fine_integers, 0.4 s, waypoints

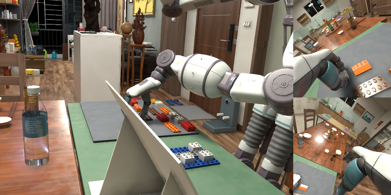R 639 -187 513, 0 0 -100, 100 0 0, 119, tips 21 -14 152, 30 130 154, 6 130 155. L 605 10 35, 2 0 -100, -98 -20 -2, 27, tips 22 -35 153, 33 -83 155, 9 -82 155. Camera 779 1088 398, -19 -95 -25, -98 18 5
63940,-18733,51332,22195,22213,-66,11900,2126,-1356,15191,2996,12957,15361,573,13026,15452,60485,1013,3509,-24215,19722,-263,2733,2176,-3513,15346,3345,-8322,15458,917,-8249,15451

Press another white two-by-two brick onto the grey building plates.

63949,-18740,51343,22194,22213,-64,11900,2125,-1353,15192,2996,12954,15362,572,13023,15453,60491,1017,4394,-24215,19722,-263,1044,2476,-6513,14246,3140,-6816,15028,790,-6744,14842
